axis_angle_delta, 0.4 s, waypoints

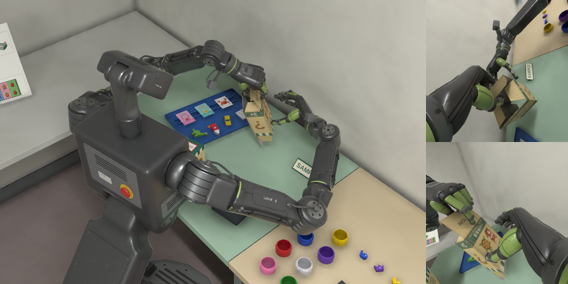R 530 -154 232, -19 91 -38, 84 35 42, 80, tips 12 -5 123, 21 87 127, 4 92 126, -12 93 122, -26 89 109. L 491 -101 281, 34 -8 -94, -30 93 -19, 7, tips 16 -31 123, 16 -62 124, 6 -44 65, -10 -41 58, -22 -40 52. Base. Camera -682 -845 1396, 57 45 -69, 61 -79 -2

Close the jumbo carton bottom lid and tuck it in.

right position: 0.0 0.0 0.0; rotation: 0.67 0.04 0.74 0.1; gripper: 6.5; thumb: 0.3 0.8 0.2; index: 0.0 -0.3 -0.2; middle: 0.0 -0.5 -0.1; ring: 0.0 -0.7 0.0; little: -0.1 -0.2 0.0
left position: 0.0 -0.3 0.1; gripper: 5.2; thumb: 0.0 3.5 0.0; index: -0.1 -2.5 0.2; middle: 0.0 0.0 1.3; ring: 0.0 0.1 0.8; little: 0.0 0.1 0.6
base: 0.0 0.0 0.0
